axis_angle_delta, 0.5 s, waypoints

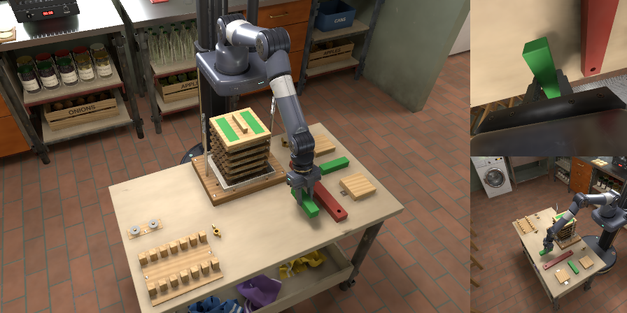R 737 -21 81, 32 2 -95, 0 100 2, 33. Base. Camera 1336 -583 1055, -64 31 -70, 42 91 1

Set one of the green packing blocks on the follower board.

position: -2.4 -6.2 11.7; rotation: 0.62 -0.68 -0.39 6.0; gripper: 0.0
base: 0.0 0.0 0.0
